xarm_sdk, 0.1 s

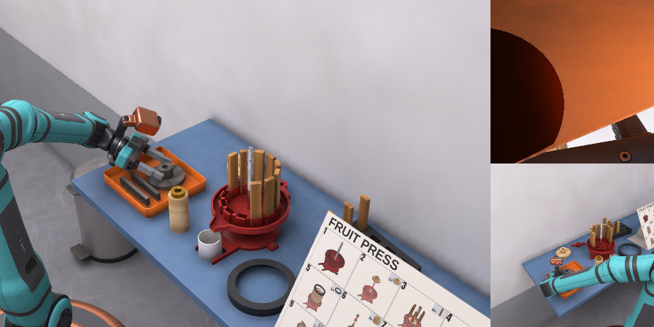R 465 207 42, 74 -53 -42, 59 81 0, 57. Camera 114 -1301 1165, 30 75 -59, 93 -37 0
arm.set_servo_cartesian([465.2, 207.4, 42.5, -179.9, 65.1, 144.3])
arm.set_gripper_position(442)

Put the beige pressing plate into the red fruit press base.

arm.set_servo_cartesian([447.7, 220.0, 53.3, -180.1, 65.0, 144.1])
